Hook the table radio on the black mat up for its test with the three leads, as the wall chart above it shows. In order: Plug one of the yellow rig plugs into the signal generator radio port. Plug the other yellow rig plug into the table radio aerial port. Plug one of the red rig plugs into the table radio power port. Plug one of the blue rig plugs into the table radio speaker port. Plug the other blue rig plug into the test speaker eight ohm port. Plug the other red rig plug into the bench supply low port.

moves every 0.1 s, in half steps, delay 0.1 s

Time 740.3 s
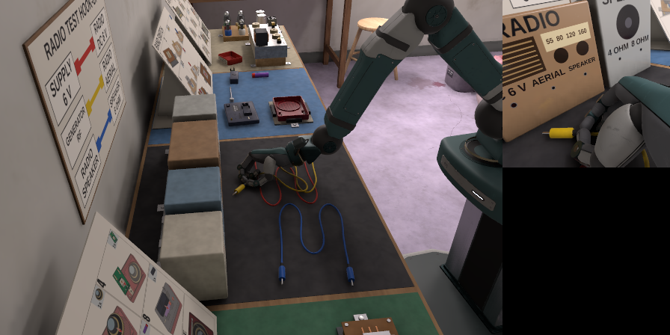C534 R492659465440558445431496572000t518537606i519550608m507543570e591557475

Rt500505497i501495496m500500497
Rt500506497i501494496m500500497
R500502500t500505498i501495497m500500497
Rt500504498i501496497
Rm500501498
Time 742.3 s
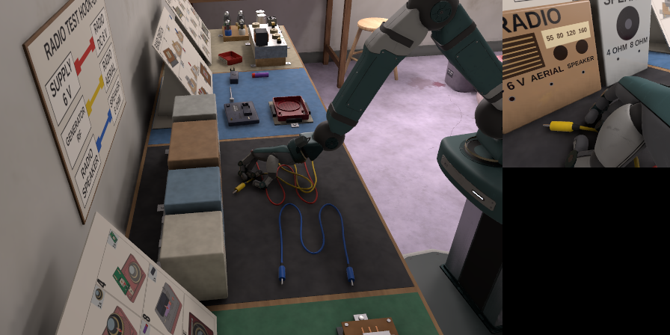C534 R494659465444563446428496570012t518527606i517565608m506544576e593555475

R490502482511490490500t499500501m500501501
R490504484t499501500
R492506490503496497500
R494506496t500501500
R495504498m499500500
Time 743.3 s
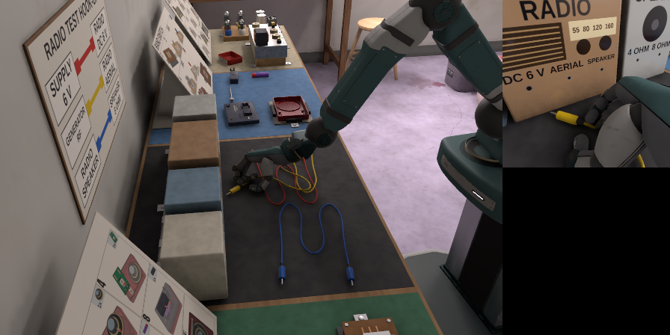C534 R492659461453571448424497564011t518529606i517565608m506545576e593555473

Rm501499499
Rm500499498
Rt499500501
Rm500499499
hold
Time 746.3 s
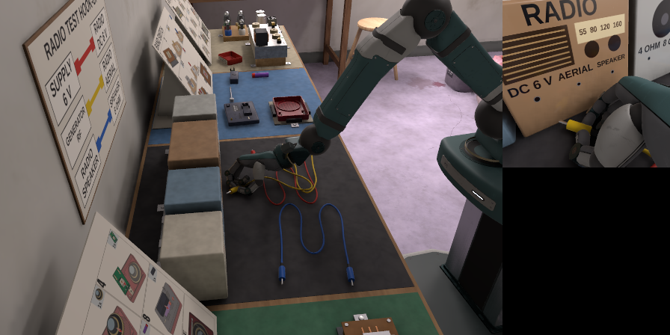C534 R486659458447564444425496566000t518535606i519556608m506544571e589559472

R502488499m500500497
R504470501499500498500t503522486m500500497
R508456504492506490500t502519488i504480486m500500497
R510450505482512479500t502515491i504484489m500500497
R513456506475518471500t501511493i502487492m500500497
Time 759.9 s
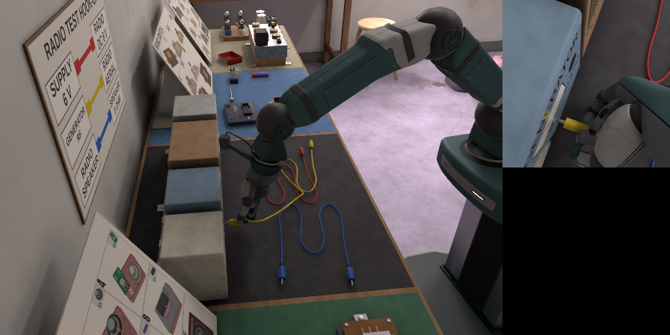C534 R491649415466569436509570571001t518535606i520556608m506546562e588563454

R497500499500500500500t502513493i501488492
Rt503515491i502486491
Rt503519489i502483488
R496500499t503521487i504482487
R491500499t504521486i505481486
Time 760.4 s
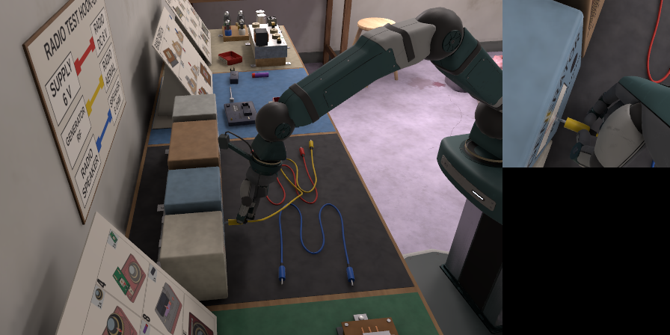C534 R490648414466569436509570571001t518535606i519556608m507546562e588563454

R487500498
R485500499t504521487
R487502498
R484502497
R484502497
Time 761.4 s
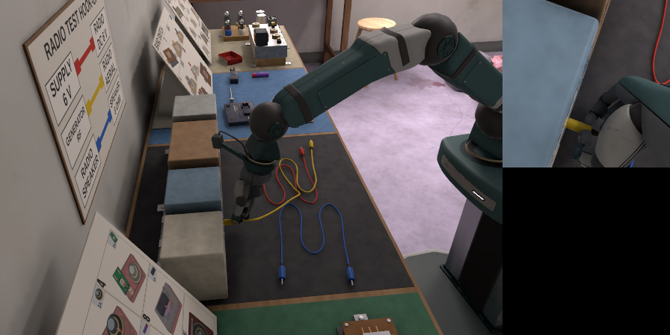C534 R487648414465569437510570571000t516536605i518556608m507546562e586566454

hold
R493502498
R498502501
R503504501
R505504502
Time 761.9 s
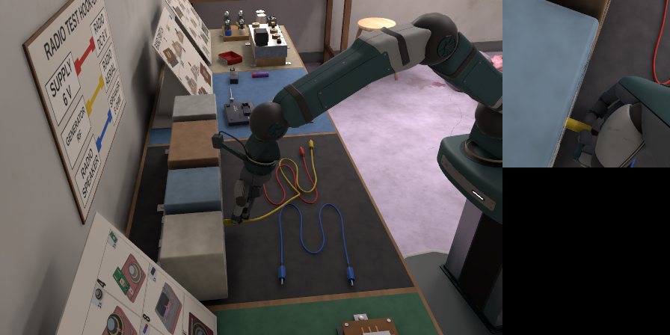C534 R487648414465569437509570571000t516536605i519556608m507546562e586566454

hold
hold
Rt503521486
Rt502516491i503485490
Rt501506497i501494497
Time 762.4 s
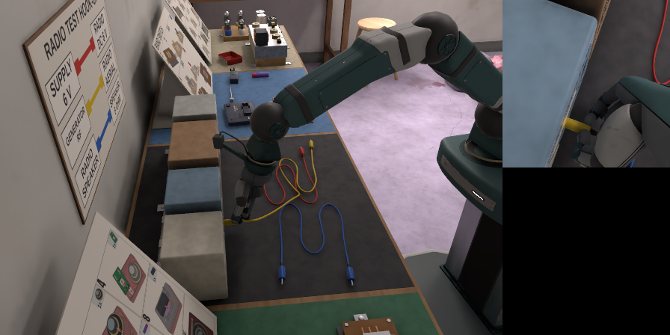C534 R487648414465569437509570571000t517536606i519556608m507546562e586565454

R500502500499502498500t500499500i500501500
R500502500t500496501i499503500
R500502500500500500500t500495501i499505500
Rt501491501i499510499m500499505
R501498502i499508500m500499506
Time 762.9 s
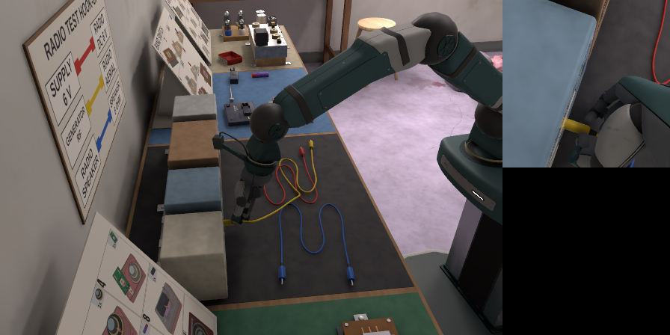C534 R488649415465569437509570571006t517531607i518560608m507546562e586565454

R508486518500502500500t500498500i499504500m500498508
R518474538m500499507
R529468566502494506500i500499500
R539472588506480511500m500500503
R544478603510464518500m500500502
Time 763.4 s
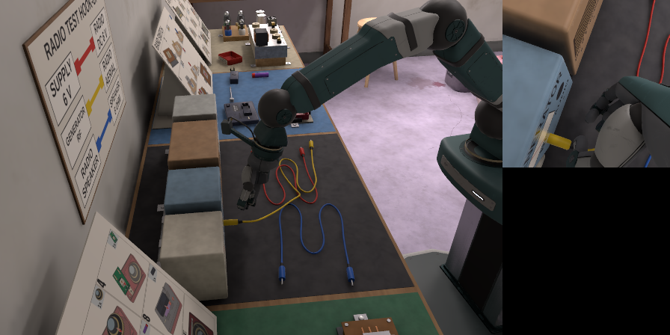C534 R492644424465569437506569572012t517528607i517566608m507543573e591559458

R546484607515454524500t500501500
R547490604521450531500
R547494600525452536500
R545498594528454539500
R544500589535456539500
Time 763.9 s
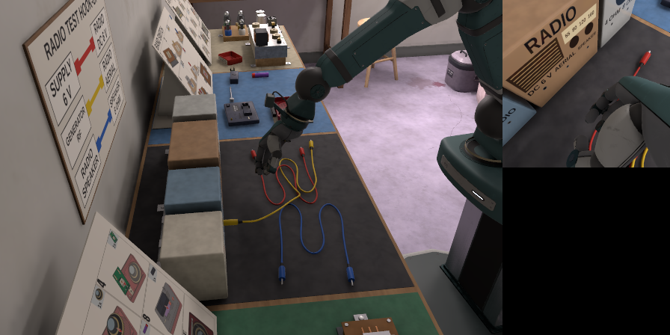C534 R504641450472572436459551575011t517528607i517565608m507543574e607545470

R543500587539458539500
R543500582543462538500
R545502580548464534500
R544506578552466528500
R544506578557466523500
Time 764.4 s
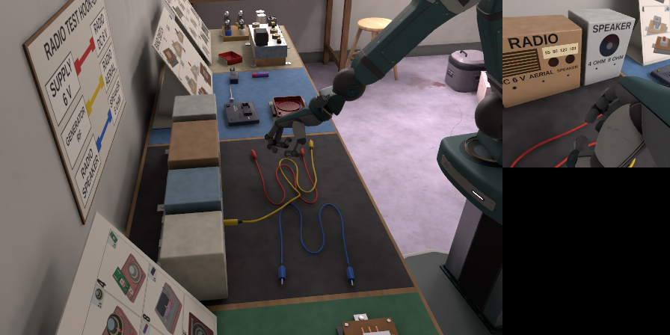C534 R516641472467583455423504564011t517528607i517565608m507543574e621539476

R545506575561468517500
R544508572563470510500
R543510570565470503500
R543512568564470495500
R543514568564470488500
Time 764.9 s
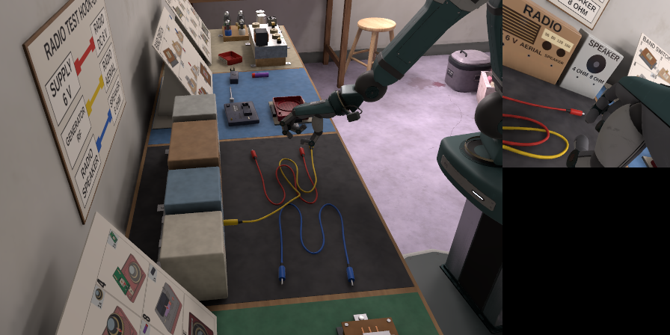C534 R528644493466594499409467527011t517528607i517565608m507543574e629537479

R539516565561470481500
R536516560559468475500
R531518553551468472500
R526518544545470470500
R519518531532476476500
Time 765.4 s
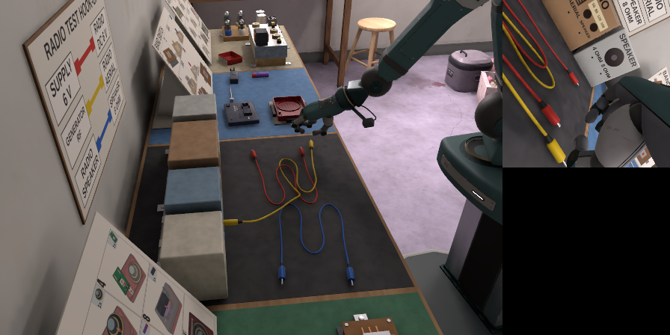C534 R537648507478591535402481490011t517528607i517565608m507543574e631537480

R512514521519484483500
R506508513509492490500
hold
hold
hold
R500520487497500499500
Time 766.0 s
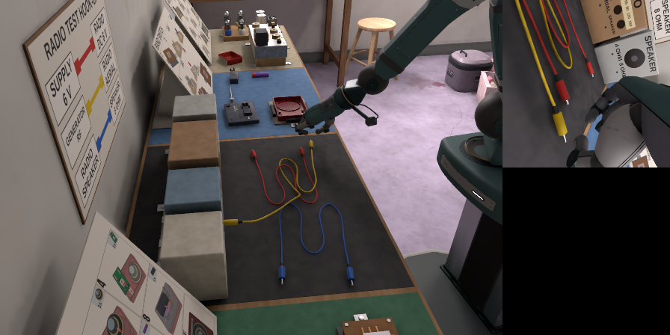C534 R539650511484588544403493478011t517528607i517565608m507543574e630537481

R498538475495498498500
R498546477496498499500
R499538490
R501524496
hold
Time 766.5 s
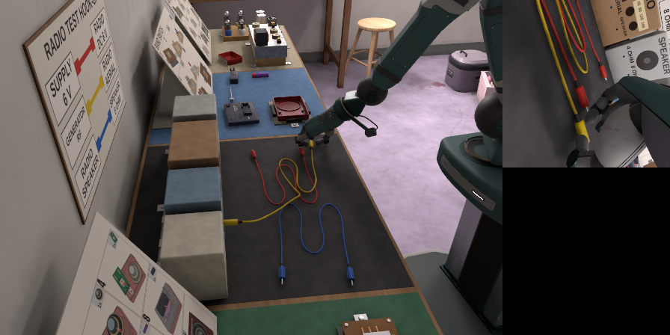C534 R539658508484589542403494477011t517528607i517565608m507543574e623539482

Rt501500500
hold
hold
Rt502500500
hold
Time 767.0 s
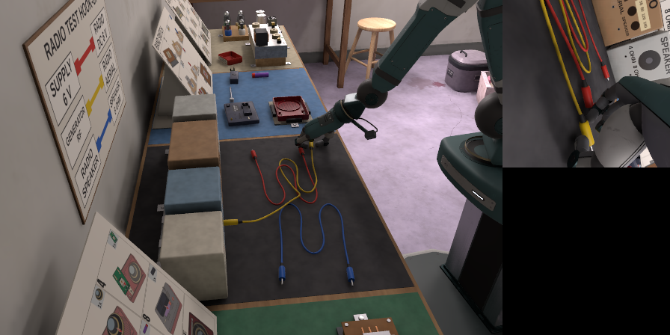C534 R539659508484589542403493477011t516528606i517565608m507543574e622539482

Rt502500500
Rt502505500i501495500
R501502502497502499500t501505500
hold
R500504500500500500500
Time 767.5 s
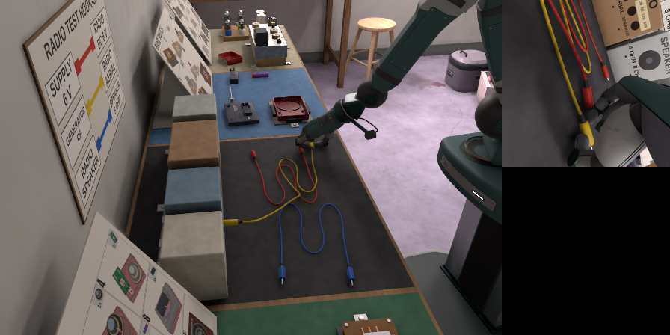C534 R539659508484590541403493478007t517531606i518562608m507543574e622539482

R500504500502498499500t500498499i500499499
Rt500499499i500498499m500500498
R500502500504496501500m500500497
R500502500511490502500
R502502499521484505500m500500497
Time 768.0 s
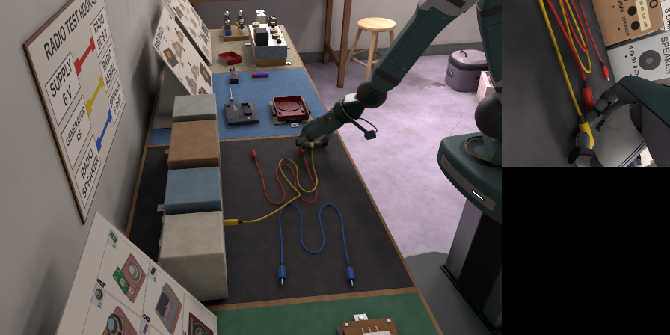C534 R539659508483589542403493477005t517532605i518560607m507543572e622539482

R502502499527480510500
R502502499527480512500
R500502500523484511500
R498500501515490507500i500499500
hold
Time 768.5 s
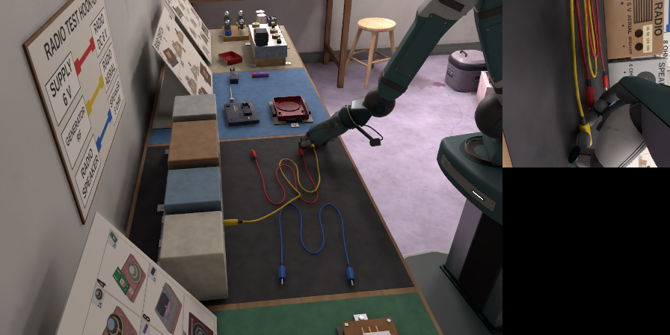C534 R538659508469577555408492461004t517532605i518559607m507543569e620540483

R500502500503498501500t501500501
hold
hold
Rt501500501i500499500
hold
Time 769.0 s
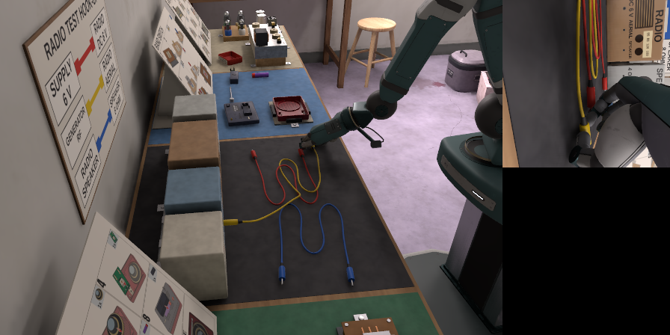C534 R538659508467575557409492459003t517533605i518558607m507543569e619540483

Rt501504499i501495498
Rt502512495i502489494m500501499
R498504501t503519490i504483489m500501498
Rt503521488i504482488m500500497
Rt504522487i505480487m500500497
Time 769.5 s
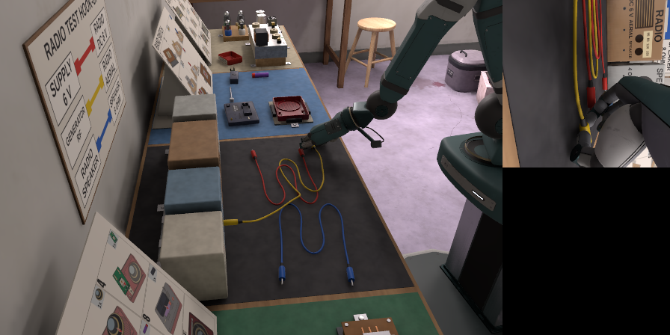C534 R539659508467575557409492459001t517534605i519557607m507544568e619540483

Rm500500497
R497496499m500500497
R494480496500498500500m500501498
R484462484503492497500t504521486m500501498
R473452465508482493500t503518489i503484489m500501498
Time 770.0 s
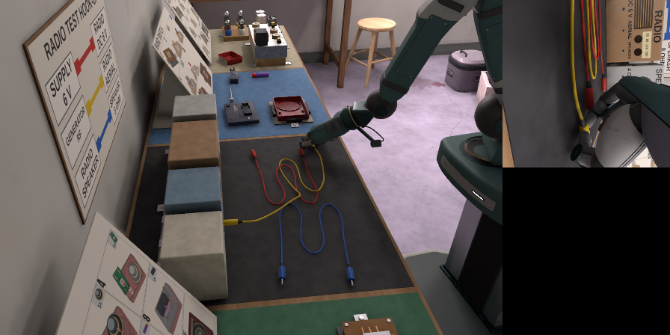C534 R538657507467575557410492458001t517534606i518557608m507544564e621540482

R461454448514472487500t503514492i503488492m500501498
R453462438519466481500t503510494i502491494
R449470433522462478500t503512493i502489493
R449478431522460478500t502515491i503487492
R446484430521460476500t502517489i503485490m500500501
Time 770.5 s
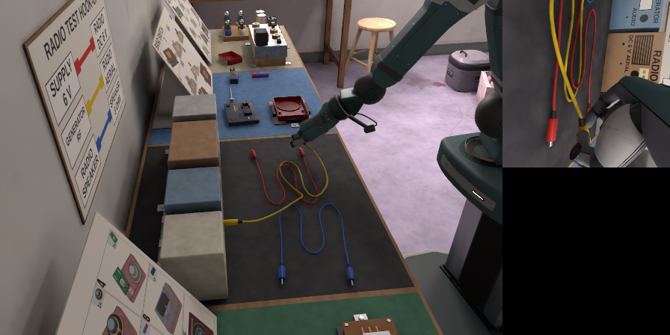C534 R528647495462572558423510437002t518534606i519556608m507546562e627538478

R446488430521460476500t502519488i504484489
R448490429522460478500t502521486i504482487
R448492429522458478500t503522485i505481486
R446496430522458478500t503523485i505479486
R446500430520458478500
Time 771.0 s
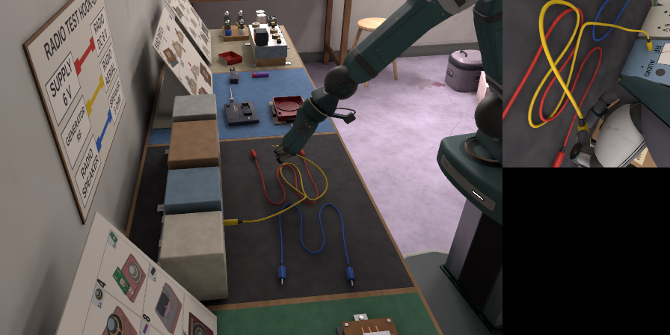C534 R514643478456569558455538420001t518535606i519556608m507546563e617541474

R446500430521458480500
R445502432519458481500
R444506437519460483500
R449508444517462483500t503524483i505480484
R456510452514466487500
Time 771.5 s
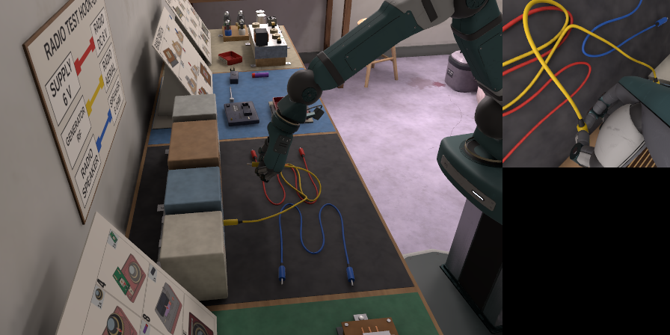C534 R499644461448567552495559419001t518534607i518556609m507546563e602549468

R465512466510476492500
R474512481505486496500
R487506492
Rt503523484i505480485
Rt502520487i504483488m500500499
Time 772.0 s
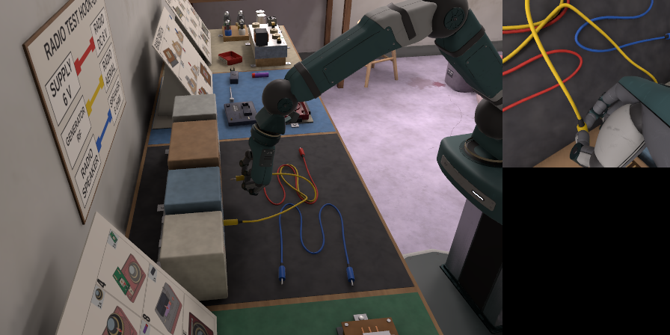C534 R491646453443568547514565425001t518534607i518556608m507546563e593556464

Rt501516490i503487491m500500498
R499500504501498502500t501512493i502490494m500500499
R495502517502496506500
R492504530503494509500m500500501
R487506541504494511500
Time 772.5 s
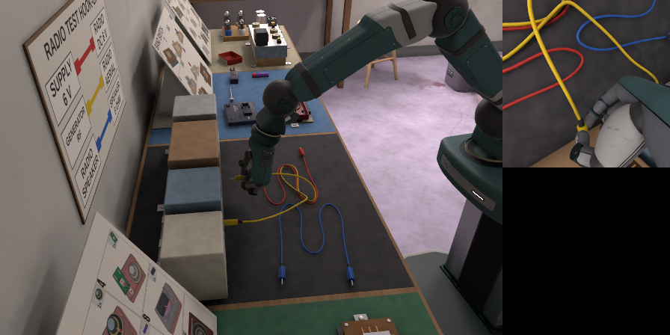C534 R490646455442566547514565426002t518534607i518556609m507546561e593556465

R484506539504494511500
R480504528503494509500
R482502515
R485500505
R488500502500500500500
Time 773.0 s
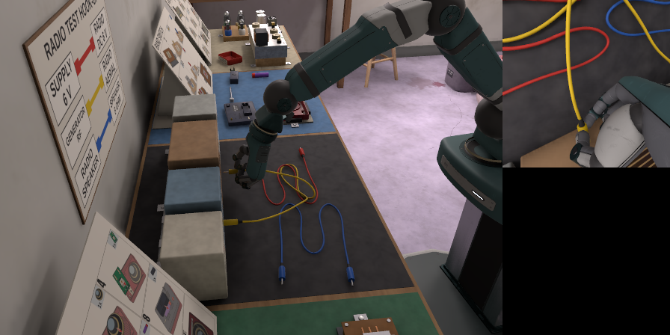C534 R486647462434560546512569428002t518534607i518556609m507546562e592556468

R490500501
R494500500
R496500499
Rt501515491i502488492m500499501
Rt501517490i503486491
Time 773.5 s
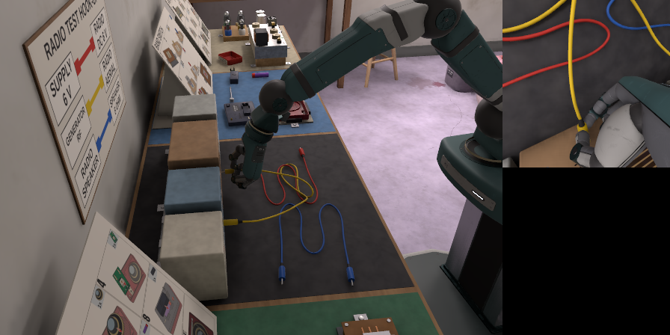C534 R484647462434560546512569428002t518534607i519556608m507546562e591557468

Rt502519488i503484489
Rt502521487i500482487
Rt503523485i503480485
Rt504524484i505479484
R497500499
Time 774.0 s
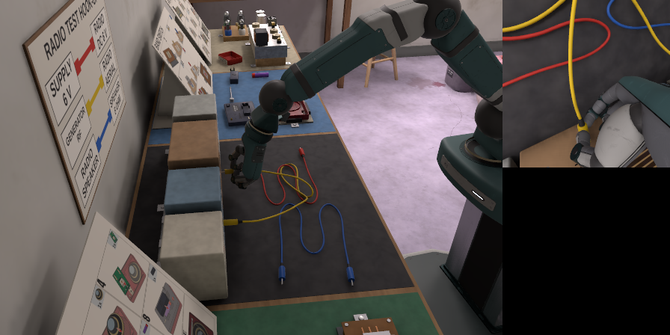C534 R484647462434560546512569428001t517535606i519556609m507545563e591557468

R493500498
R489500500
R485500499
R485500499
R485500499
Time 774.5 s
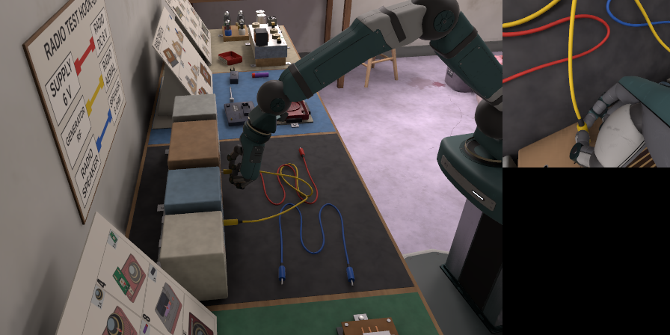C534 R482647462434560546512569428001t518534607i519556609m507545563e590558468

R485500499
R484502501
R484500501
R484498501
R487498500
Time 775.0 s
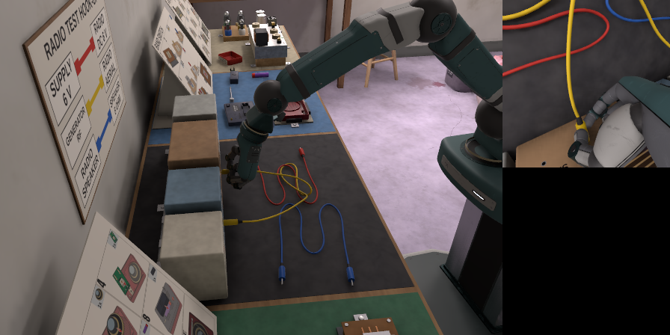C534 R481647462434560546512569429001t520535607i518556608m507545563e589559467

R487498500
R487500500
hold
hold
R492500501t499523483
R496502501
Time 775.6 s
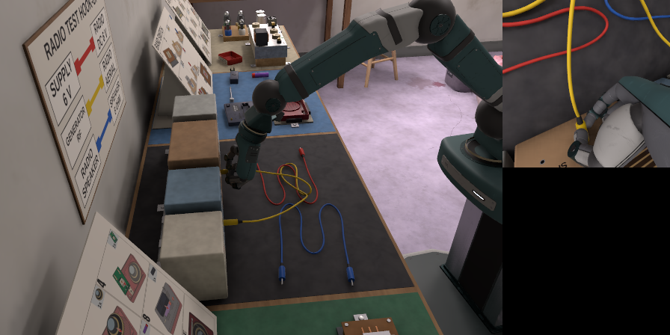C534 R480647462434560546512569428001t521535607i519556608m507545563e588560467

R501502502
R505502502
hold
R504502501
hold
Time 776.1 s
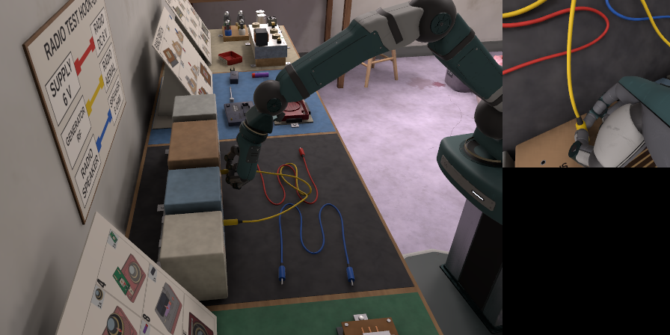C534 R481647462434559546512569428001t520535607i518556609m507545563e589559467

hold
Rt499513493i502488493
R502502499t501500500i500499500
Rt500498500i498502500
Rt501495500i495505500
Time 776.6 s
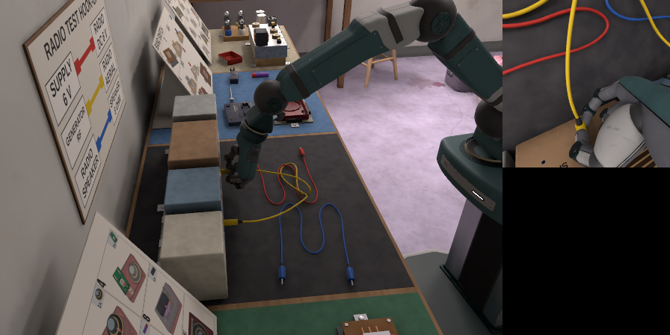C534 R481647462434559546512569428000t519535607i523556609m507545563e589559467

Rt500491501i497510499m500499503
R500496500t499491500i499509499m500499506
R505480496t498497500i499505499
R511460496498502501500t498501499i500501499m500500506
R518450509492516503500m500500506
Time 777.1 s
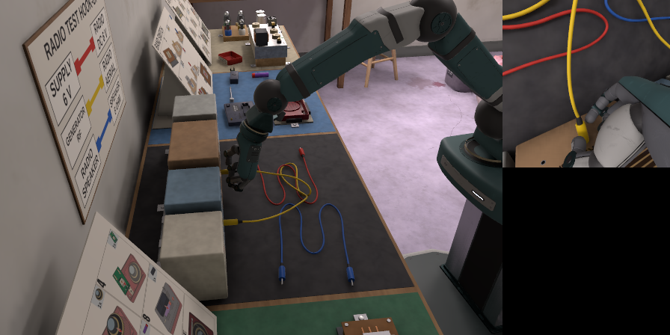C534 R481646462434560546512569428015t519525607i517566608m507544568e590558467

R517450526485532505500
R515466543475548509500t500501500
R514482552470556512500
R510496558468558517500
R509504563467556522500
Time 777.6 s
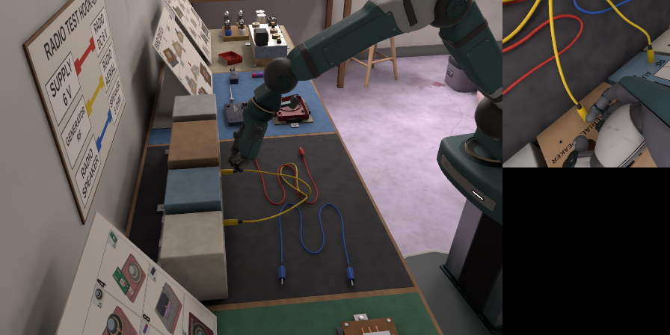C534 R486636471448565556479554418012t517528607i517566608m507544574e598551472

R509514563466554524500
R508518561467552526500
R506524561465552527500
R506528561463550528500
R506532555465544527500
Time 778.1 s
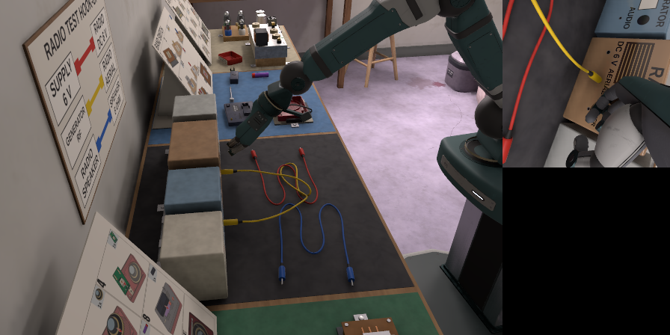C534 R488640485460572557436522427012t517528607i517566608m507544574e601549476

R506536549468538524500
R505536534476526517500
R503532520484516510500
R501518510493508505500
hold
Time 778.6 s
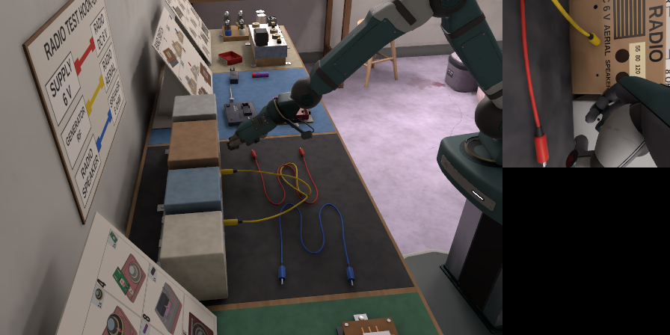C534 R490649495463578550415493447012t517528607i517566608m507544574e599550480

R501500502
hold
R503502501
R514508504
R528516507500502500500
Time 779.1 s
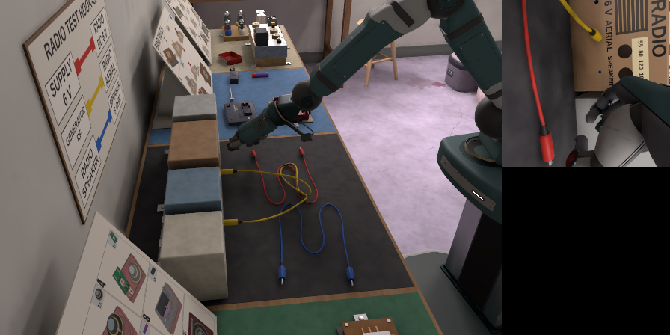C534 R490650496463579550415492448012t517528607i517566608m507544574e599551480

R537526508
R534534507500502500500
R521534505
R510530503
R503518501
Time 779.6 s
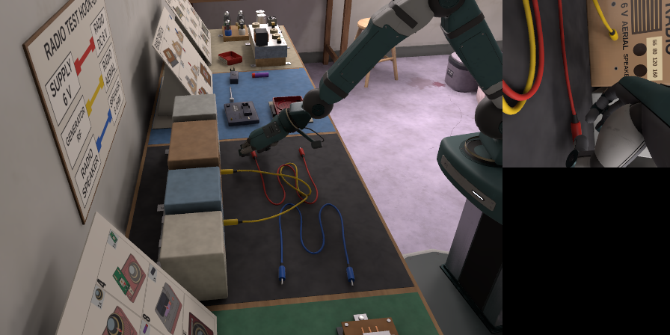C534 R497657497463578550414492450012t517528607i517566608m507544574e599550481

hold
hold
hold
Rt501504500i501495500
R498504501498502501500
Ri501495500
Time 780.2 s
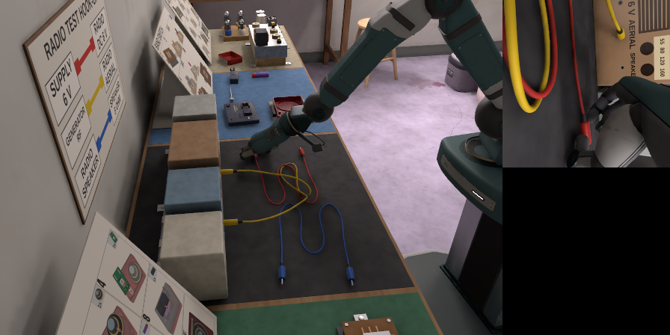C534 R498659497464578550414492450009t517529606i518564608m507544574e598551481

R498504501500500500500t501503500i500498500
hold
Rt501499501
Rt501500500i500498499m500500499
Rm500500498
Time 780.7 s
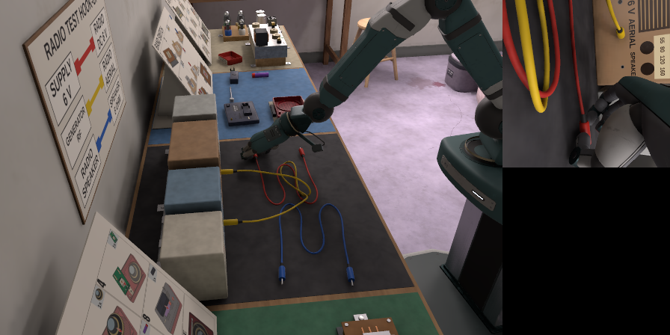C534 R498659498464579550414492450005t516531606i518560608m507544574e598551481

Rm500500497
Rm500500497
hold
hold
Rt502506498i501494498
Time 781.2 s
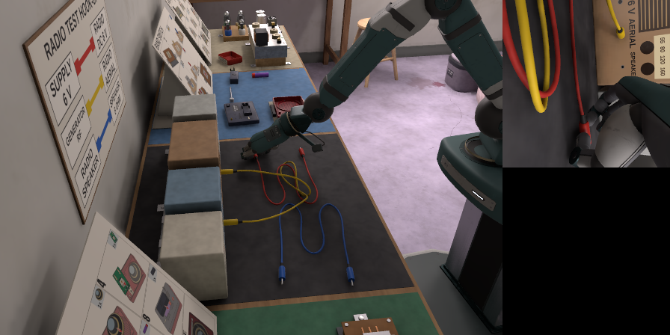C534 R498659498464579550414492450004t516532606i518559607m507544570e598551481

Rt503513494i503487493m500500498
Rt504520489i504481488m500500497
R500504500t504520489
Rt503521488i500482488m500500497
R500502500i503481487m500500497
